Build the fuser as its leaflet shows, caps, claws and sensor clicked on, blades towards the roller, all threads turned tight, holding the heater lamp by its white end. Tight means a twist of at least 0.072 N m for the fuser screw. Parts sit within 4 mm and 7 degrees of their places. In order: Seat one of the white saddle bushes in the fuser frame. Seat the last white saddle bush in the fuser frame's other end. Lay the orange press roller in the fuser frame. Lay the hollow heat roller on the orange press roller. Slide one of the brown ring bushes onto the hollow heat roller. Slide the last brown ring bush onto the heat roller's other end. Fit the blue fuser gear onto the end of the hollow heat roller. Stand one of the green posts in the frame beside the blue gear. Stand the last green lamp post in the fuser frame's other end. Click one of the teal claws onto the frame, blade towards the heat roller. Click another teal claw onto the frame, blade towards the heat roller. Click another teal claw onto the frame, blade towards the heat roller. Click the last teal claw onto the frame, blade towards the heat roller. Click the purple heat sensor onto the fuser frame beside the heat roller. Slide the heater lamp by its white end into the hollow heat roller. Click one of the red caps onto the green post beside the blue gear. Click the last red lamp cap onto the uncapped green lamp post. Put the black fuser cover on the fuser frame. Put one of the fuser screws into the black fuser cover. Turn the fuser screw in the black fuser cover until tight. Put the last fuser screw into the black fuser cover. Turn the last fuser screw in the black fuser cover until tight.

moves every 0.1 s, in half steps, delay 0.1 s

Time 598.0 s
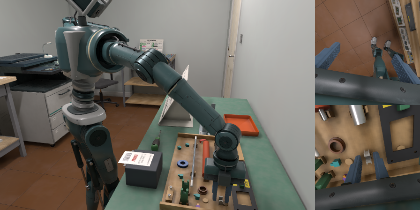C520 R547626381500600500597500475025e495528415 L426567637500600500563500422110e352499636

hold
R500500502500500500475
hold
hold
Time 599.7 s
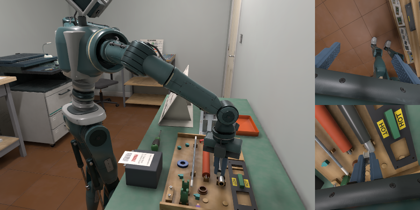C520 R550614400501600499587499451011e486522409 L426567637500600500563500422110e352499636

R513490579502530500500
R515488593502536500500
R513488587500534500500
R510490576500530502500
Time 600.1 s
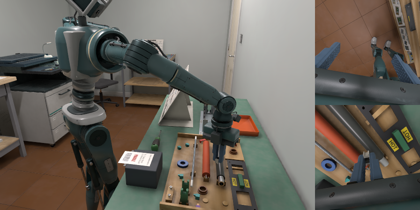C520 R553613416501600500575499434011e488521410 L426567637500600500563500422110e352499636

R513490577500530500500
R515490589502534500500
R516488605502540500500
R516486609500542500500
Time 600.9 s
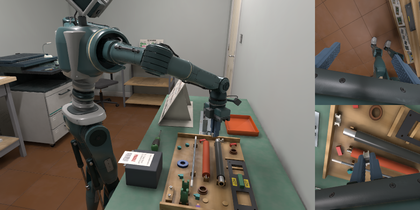C520 R559608454501600499534499406011e499525418 L426567637500600500563500422110e352499636

R513488591500536500500
R515488589500534500500
R513490577502530500500
R512492569502528500500
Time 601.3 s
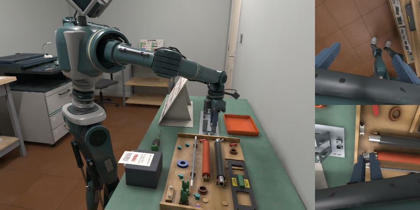C520 R562606472500600499510499401011e508528425 L426567637500600500563500422110e352499636

R513496579500532500500
R514500595500536500500e546512563
R513506587500532500500
R510510562500524500500
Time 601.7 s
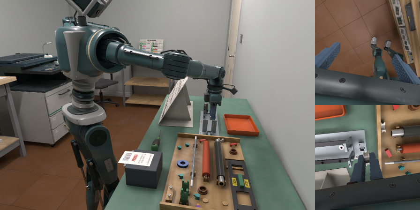C520 R565605489500600500487500401011e516531436 L426567637500600500563500422110e352499636

R504520532
R503526512502504498500
R502520502
R500508500
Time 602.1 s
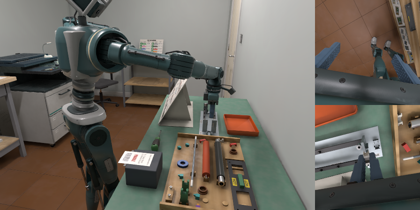C520 R566608498500600500476500403011e519533442 L426567637500600500563500422110e352499636

R500500500500500500500
hold
R498500500
R494504506498498502500
R493508510498498504500
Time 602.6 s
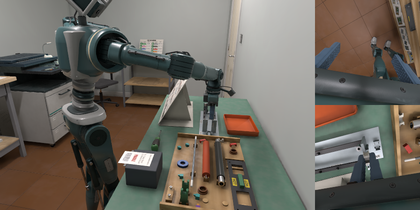C520 R566609498501600500476500403011e519534442 L426567637500600500563500422110e352499636

R494510508
R498510502
R500506500
hold
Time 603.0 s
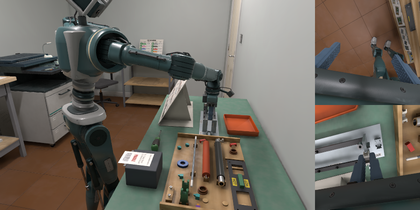C520 R565611499499600499477499403011e520535444 L426567637500600500563500422110e352499636

hold
R500518500
R500536500
R500548498
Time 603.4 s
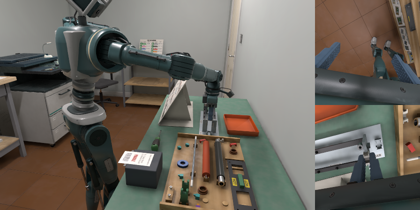C520 R565613500499600499477499403011e520535444 L426567637500600500563500422110e352499636

R500548500
R498544500
R498538500
R500528500
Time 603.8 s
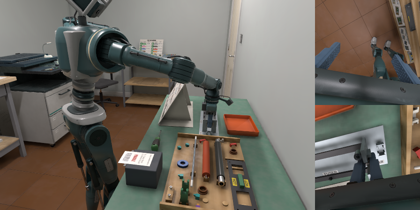C520 R565622499499600499477499403011e521539447 L426567637500600500563500422110e352499636

R500518500
R500508500
hold
hold
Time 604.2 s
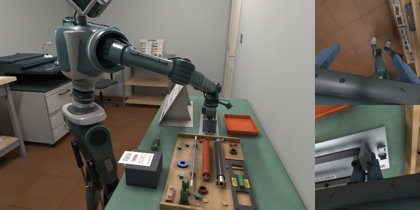C520 R565626499499600499477499403011e521540448 L426567637500600500563500422110e352499636

R500504500500500500510
R500504500500500500508
hold
hold
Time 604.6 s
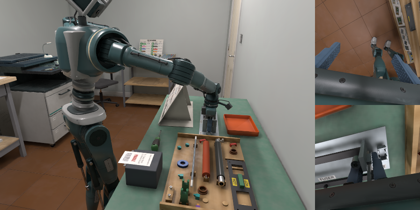C520 R565627499499600499477499403019e521540448 L427567637500600500563500422110e352499636

hold
hold
R500476500
R500452500502498500500
R502432500
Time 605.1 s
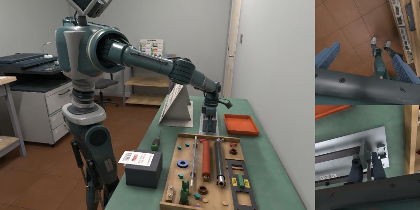C520 R565624499499600499477499403019e521540447 L427567637500600500563500422110e352499636

R500428498500500500517
R502438498500504500500
R502456494500510502500
R503478488500520502500
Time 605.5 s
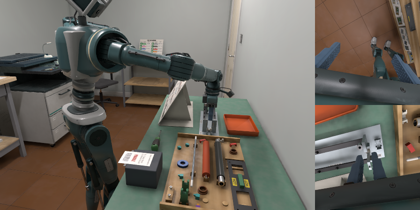C520 R565610499500600500476500403019e520535443 L426567637500600500563500422110e352499636

R505492484500526500500
R505500482498528500500
R503502482500528500500
R505502482500530500500
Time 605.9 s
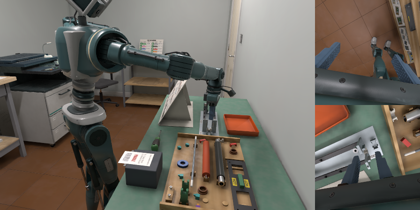C520 R566608496499600500458500409036e519534441 L426567637500600500563500422110e352499636

R505500480500532500500
R505500482500530500500
R505500484500524500500
R505500486500522500500
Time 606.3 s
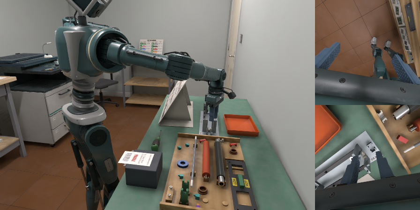C520 R567608492499600500440500420036e518534439 L426567637500600500563500422110e352499636

R503500486500522500500
R503500486500524500500
R503500486500524500500
R505502486500524500500
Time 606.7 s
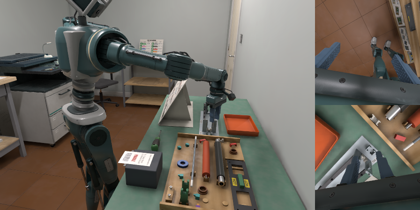C520 R568608489500600500427500431036e517533438 L426567637500600500563500422110e352499636

R505506486500524500500
R505508484500526500500
R505510482500530500500
R505512480500532500500
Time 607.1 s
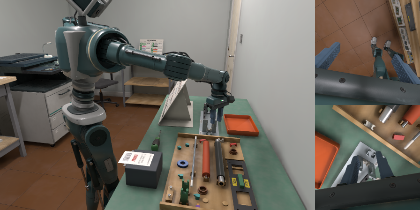C520 R569610486500600500416500446036e516533437 L426567637500600500563500422110e352499636

R505512478500534500500e498492494
R505512480500532500500
R507510480500532500500
R506516474498542502500
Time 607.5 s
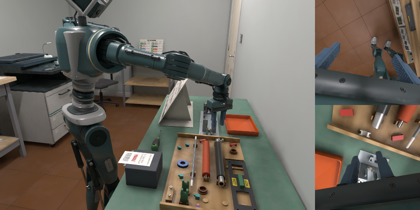C520 R570612481500600501405500467036e515532435 L426567637500600500563500422110e352499636

R508520467498552502500
R508522465500554500500
R508520467500550500500
R507516476500540500500
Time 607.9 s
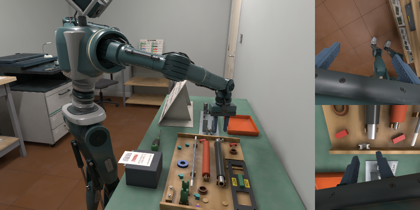C520 R571616474499600500400499503036e515533435 L427567637500600500563500422110e352499636

R505512484500530500500
R503512490500516500500
R502510496
R500506500
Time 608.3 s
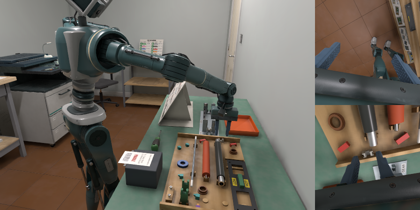C520 R572619471499600500402499521036e514534434 L426567637500600500563500422110e352499636

hold
hold
R500518500498500498500
R500534500
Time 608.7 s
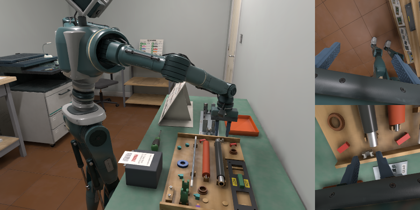C520 R572619471500600500402499521036e515534434 L426567637500600500563500422110e352499636

R498536500
R500526500
R500520500
R500516500
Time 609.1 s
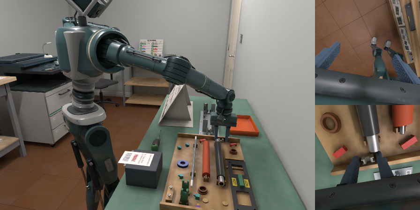C520 R572626471500600499402500521036e515536436 L426567637500600500563500422110e352499636

R500510502
hold
hold
R500500498500502500464
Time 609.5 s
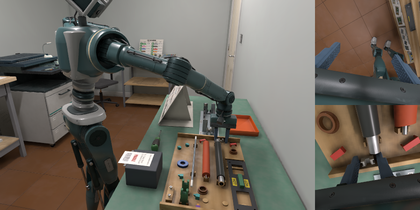C520 R572628472500600499402500521036e516537437 L426567637500600500563500422110e352499636

hold
hold
hold
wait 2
R500488498
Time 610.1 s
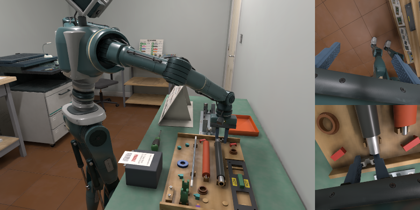C520 R572628471500600499402500522026e516537437 L426567637500600500563500422110e352499636

R500474496
R500462498
R504460504
R519472517
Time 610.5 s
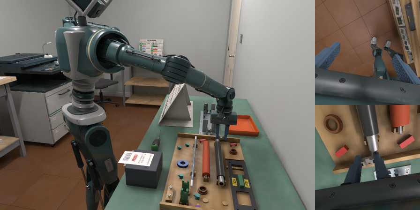C520 R572622471500600499402500522026e515536435 L426567637500600500563500422110e352499636

R534490528
R542504536
R542508534
R538512530
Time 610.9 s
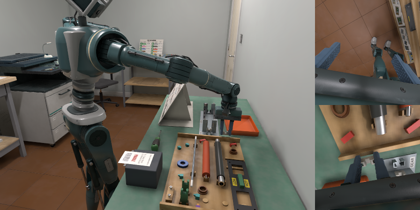C520 R579621477500600500402500522026e518537441 L427567637500600500563500422110e352499636

R534518526
R525532523
R519542517
R510536507
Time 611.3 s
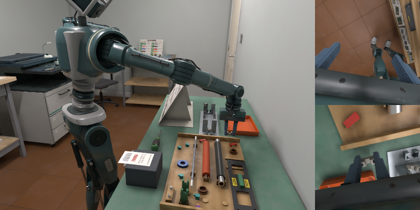C520 R585626482500600500402500522026e522541451 L426567637500600500563500422110e352499636

R506524502500500498510
hold
R500504500
hold
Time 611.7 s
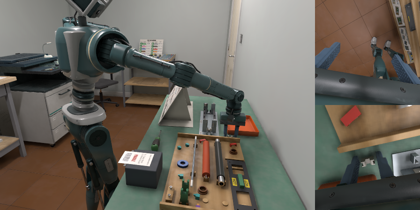C520 R586630482500600499402500522036e523545456 L426567637500600500563500422110e352499636

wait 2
R500476500500498500500
R500456500500496500489
R500458500500488500500
R500474500500478500500
